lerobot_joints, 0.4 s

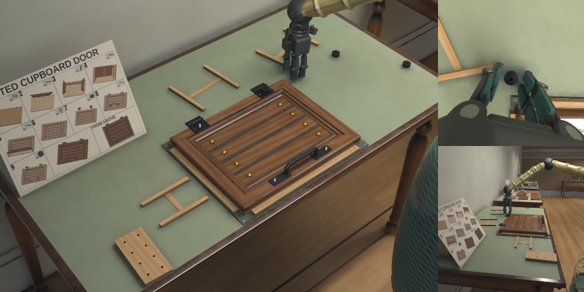R joints 110 28 36 72 -54 -57 -51, 912 -299 24, 0 0 -100, -97 25 0, 42. Torso joints 610. Base. Camera -282 962 1361, 56 -44 -70, -61 -79 1
{"j1.pos": 109.6, "j2.pos": 27.6, "j3.pos": 35.7, "j4.pos": 71.9, "j5.pos": -53.8, "j6.pos": -56.7, "j7.pos": -51.1, "grip.pos": 37, "t1.pos": 609.8, "forward.pos": 0.0, "left.pos": 0.0, "turn_left.pos": 0.0}

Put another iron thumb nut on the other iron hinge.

{"j1.pos": 109.2, "j2.pos": 27.7, "j3.pos": 35.9, "j4.pos": 71.8, "j5.pos": -54.0, "j6.pos": -56.6, "j7.pos": -51.2, "grip.pos": 12, "t1.pos": 609.0, "forward.pos": 0.0, "left.pos": 0.0, "turn_left.pos": 0.0}
